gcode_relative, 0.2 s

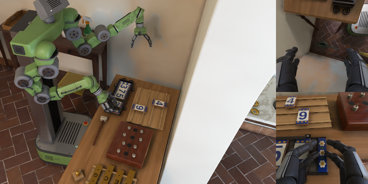R 458 -139 849, 67 -8 -74, -12 -99 1, 24, tips 18 -20 147, 18 20 147, -18 15 146, -18 -15 146. L 547 426 997, 19 -17 -97, -98 -9 -18, 126, tips 18 74 147, 18 -74 147, -18 -74 147, -18 74 147. Base. Camera 706 -1290 2209, -6 70 -71, 98 16 8

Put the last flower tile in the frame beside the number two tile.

T1 G91 G1 X1.5 Y15.4 Z-3.1 A0.0 B0.0 C0.0 S24.6
